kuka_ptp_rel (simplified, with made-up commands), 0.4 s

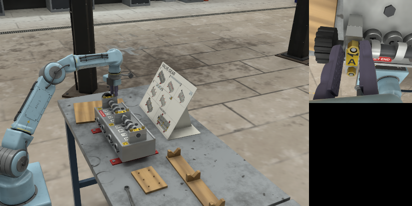R joints -44 44 -41 59 -6 104 138, 609 265 185, -1 0 -100, 34 -94 0, 22. Torso joints 439. Base. Camera 83 -1295 922, 39 81 -43, 90 -43 1

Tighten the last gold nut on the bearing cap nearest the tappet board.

PTP_REL {A1 1.08, A2 -0.25, A3 1.77, A4 -0.37, A5 -1.05, A6 -0.28, A7 -5.25}
GRIP(20.2)
